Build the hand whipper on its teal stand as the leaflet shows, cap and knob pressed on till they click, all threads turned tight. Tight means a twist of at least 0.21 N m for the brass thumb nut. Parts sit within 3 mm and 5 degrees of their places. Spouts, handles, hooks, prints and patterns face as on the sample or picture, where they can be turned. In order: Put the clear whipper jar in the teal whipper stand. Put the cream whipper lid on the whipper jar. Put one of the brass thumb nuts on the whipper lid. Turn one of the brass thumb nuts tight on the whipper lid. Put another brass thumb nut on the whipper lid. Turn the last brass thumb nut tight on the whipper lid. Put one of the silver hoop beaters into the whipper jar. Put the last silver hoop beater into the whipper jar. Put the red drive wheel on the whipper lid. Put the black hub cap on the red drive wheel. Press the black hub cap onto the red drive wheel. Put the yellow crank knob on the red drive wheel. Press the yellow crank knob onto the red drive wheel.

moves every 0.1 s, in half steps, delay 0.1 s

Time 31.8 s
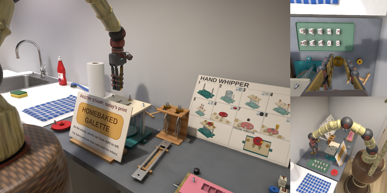C519 R462569497500600501537499593029e430445413

R492448392498394501500
R492454392498394501500
R490462393498394501500
R492470396497398499500
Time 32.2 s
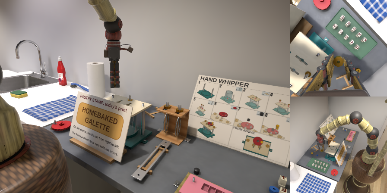C519 R460561476500600501465499594029e426433396

R494484410497412499500
R495498426498430501500
R496510452497454502500
R499514474498476501500
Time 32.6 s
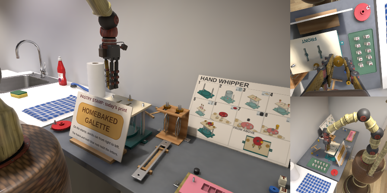C519 R458560461500600501424500565029e423428386

R502510492
R501504494500498500500
R499496496
hold
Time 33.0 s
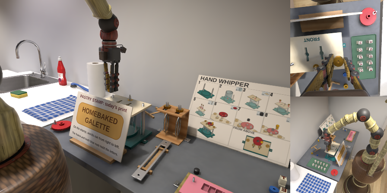C519 R459562461500600500422500562029e423428386

hold
R505500504
R511504512
R512510511
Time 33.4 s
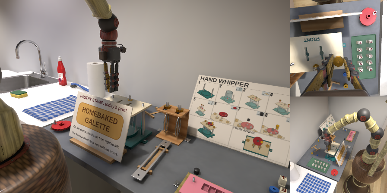C519 R459562462500600500422500562029e424429387

R509512506
R502512499
R501510497
R501510497
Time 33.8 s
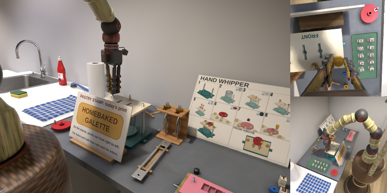C519 R460565463500600500422500562029e425431389

R501512497
R501510497
R501508497
hold
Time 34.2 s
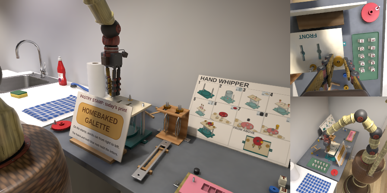C519 R460568463500600500422500562029e426432391

R499500496
hold
hold
R499498496500524500500
R499498496500552500500
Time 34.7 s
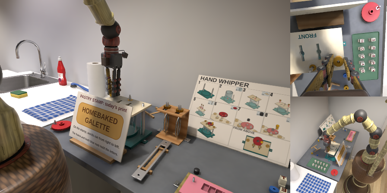C519 R460568463500600500422500563029e426432391

R499498496500584500500
R499498496499604498500
R499498496499618498500
R499498496499620498500
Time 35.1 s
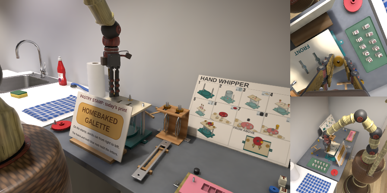C519 R460568463500600500471500596029e426432391

R499498496500622500500
R499498496500622500500
R499498496500622500500
R499498496500620500500
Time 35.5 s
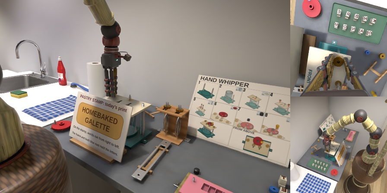C519 R461568463500600501552499585029e426432391

R499498496500620500500
R499498496500622500500
R499498496500622500500
R499498496499622498500
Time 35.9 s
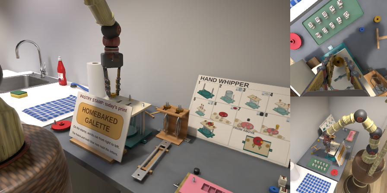C519 R461568463500600501598500519029e426432391

R498498494499620498500
R498498494500620500500
R498498494500622500500
R498498494500622500500
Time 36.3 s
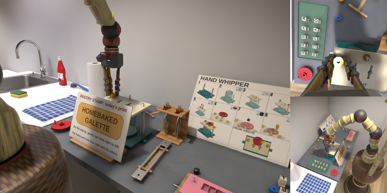C519 R461568463500600500581500441029e426432391

R498498494500622500500
R498498494500622500500
R497498495500622500500
R498498497500620500500
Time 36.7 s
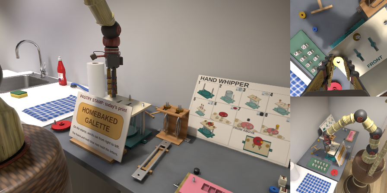C519 R461569463500600500510500400029e426432391

R498498497500620500500
R498498497500622500500
R498498497499622498500
R498498497499622498500
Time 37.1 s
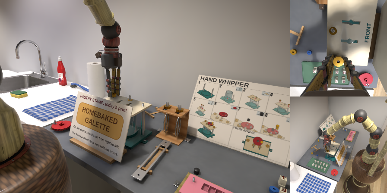C519 R461569463500600500433500426029e426432391

R498498497500620500500
R498498497500618500512
R499498496500598500500
R499498496500574500500
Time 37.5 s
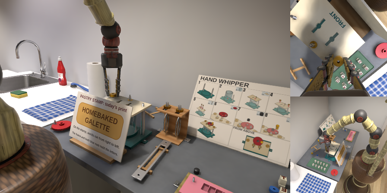C519 R460569463500600500400500498029e426432391

R499498496500542500500
R499498496500512500500
R499496496500476500500
R501496497500444500500
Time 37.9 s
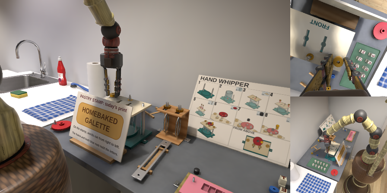C519 R460569463500600500402500521041e426432391

R502496499501412502500
R502496499501388502500
R501496497501376502500
R501496497501374502500
